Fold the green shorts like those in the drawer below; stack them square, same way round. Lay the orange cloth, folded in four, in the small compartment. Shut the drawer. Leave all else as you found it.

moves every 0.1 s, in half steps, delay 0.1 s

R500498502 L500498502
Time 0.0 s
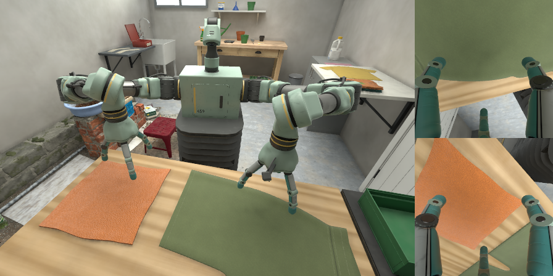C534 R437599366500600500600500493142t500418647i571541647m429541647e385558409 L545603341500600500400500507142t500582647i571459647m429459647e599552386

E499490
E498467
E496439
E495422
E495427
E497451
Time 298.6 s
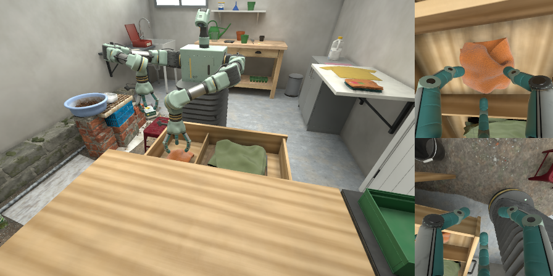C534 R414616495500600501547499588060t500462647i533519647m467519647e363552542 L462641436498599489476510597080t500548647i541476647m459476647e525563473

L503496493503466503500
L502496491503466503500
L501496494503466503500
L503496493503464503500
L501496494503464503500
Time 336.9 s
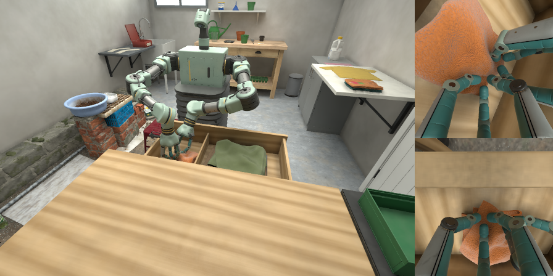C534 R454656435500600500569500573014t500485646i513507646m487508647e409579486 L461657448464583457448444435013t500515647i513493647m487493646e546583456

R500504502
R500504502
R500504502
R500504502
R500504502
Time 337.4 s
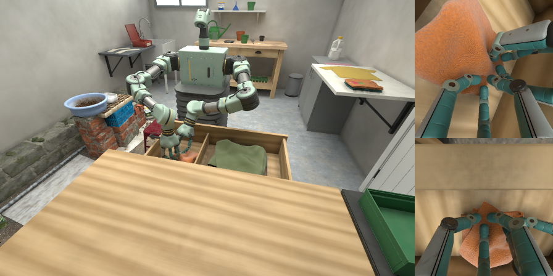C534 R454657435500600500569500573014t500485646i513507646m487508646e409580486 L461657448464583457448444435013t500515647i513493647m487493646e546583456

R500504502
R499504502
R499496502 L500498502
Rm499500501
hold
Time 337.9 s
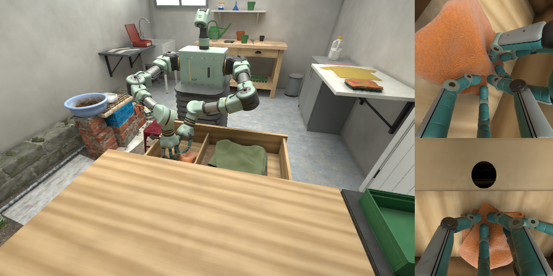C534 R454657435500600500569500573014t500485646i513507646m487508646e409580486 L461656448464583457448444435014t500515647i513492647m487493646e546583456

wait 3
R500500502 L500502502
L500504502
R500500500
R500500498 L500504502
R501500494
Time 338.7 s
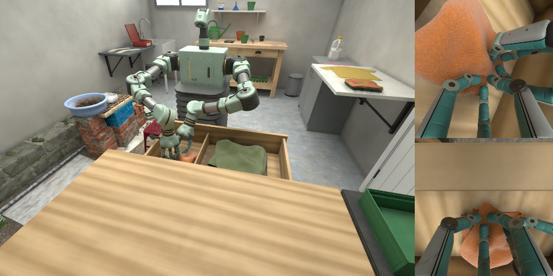C534 R454657435500600500569500573014t500485646i513507646m487508647e409580486 L461657448463583457448444436013t500515647i513493647m487493646e546584456

R502500489
R501500485
R500498484m497499501
R500498484m497498501
R502498483m496498501
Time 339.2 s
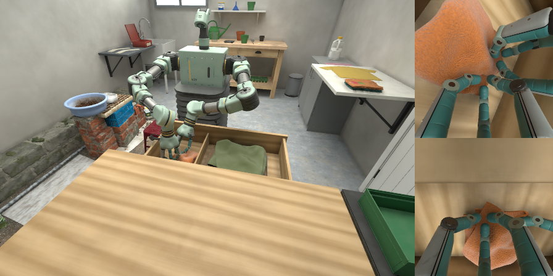C534 R454657432500600500568500573013t500485646i513507646m489509646e411580485 L461657448464583457448444436013t500515647i513493647m488493646e546584456

R502498483
R502500483m495497501
R500498484
R501498485m495498501
R501498487
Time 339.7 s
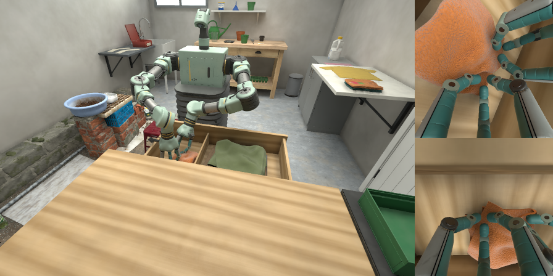C534 R454657428500600500569500573014t500485646i513507646m487507646e415581484 L461657448464583457448444436013t500515647i513493647m488493646e546584456

R502500489 Li503494502
Rm497500501
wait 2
Ri499500500
R500498500
R500500498m498501501
R499500494
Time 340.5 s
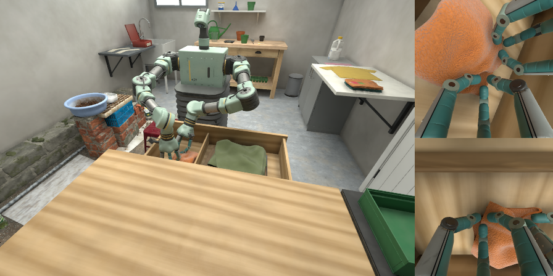C534 R454657427500600500569500573015t500485646i513508647m486506647e417581484 L461657448464583457448444436013t500515647i513493647m488493646e546584456

R498500492m499501501
R498498490
R496498491i499499500 Li503493502
R496498491m500500501
R496500491
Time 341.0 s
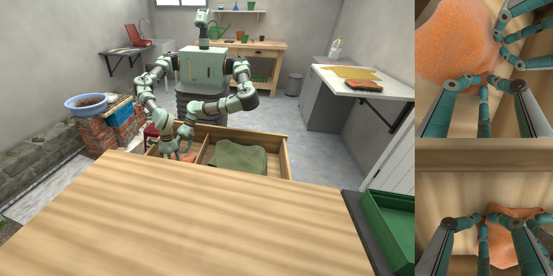C534 R454658424500600500569500573015t500485646i513508647m485508647e419581483 L461657448464583457448444436013t500515647i513493646m488493646e546584456

R498498490m501500500
R498498490m501500499
R498496490m501500499
R498498490i501500500m501500499
R498498490
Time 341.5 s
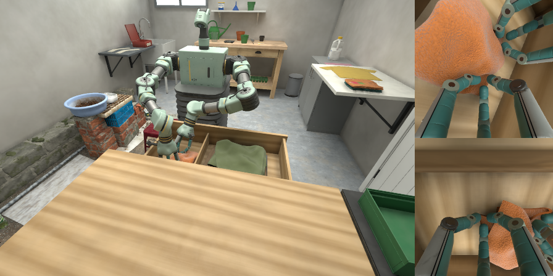C534 R453658422500600500569500573014t500485646i512507647m486508647e422582483 L461657448464583457448444436013t500515647i513492646m488493646e546584456

R498498492
R496498493
R497498495
R497498497
hold
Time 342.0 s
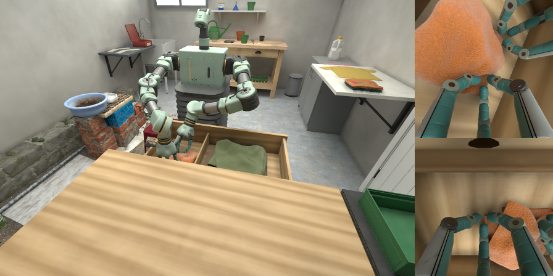C534 R453658419500600500569500573014t500485646i513507647m487507647e425582482 L461657448464583457448444436013t500515647i513492646m488493646e546584456

hold
hold
R500490502 Li503494503
R500484502
R500476502
R499472506
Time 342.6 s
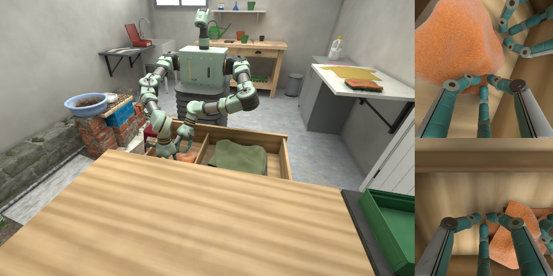C534 R453657419500600500569500573014t500485646i513507647m487507647e425581482 L461657448464583457448444436013t500515647i513493647m488493646e546584456

R498470509500502500500
R499472515
R502476524 Li503494502
R503478532
R504484536
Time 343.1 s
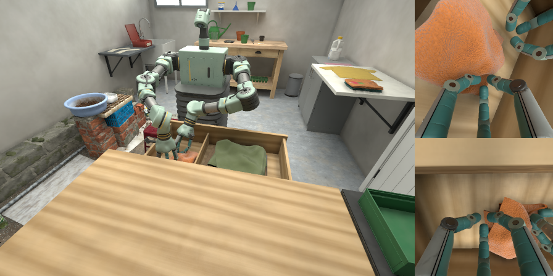C534 R453652421500600500569500572014t500485646i513507647m487507647e420577483 L461657448464583457448444436013t500515647i513493647m488493646e546584456

R504492536
R504502534 Li504494501
R505506532
R504508526
R503508522
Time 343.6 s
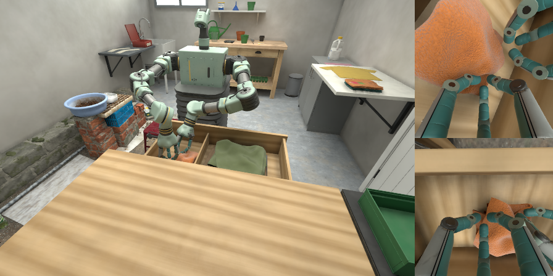C534 R454651428500600500569500572014t500485646i513507647m487507647e413576484 L461657448464583457448444436013t500515647i513492646m488493646e546584456

R501506512
hold
hold
hold
Li503494503
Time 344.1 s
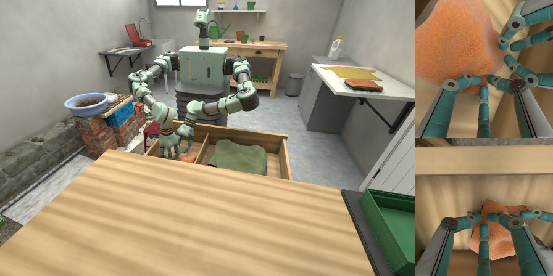C534 R454652430500600500569500572014t500485646i513507647m487507647e413577485 L461657448464583457448444436013t500515647i513492646m488493646e546584456

R501498504
R501502504
R501506504500498500500
R499510502
R499512502
R499512502
R500510502
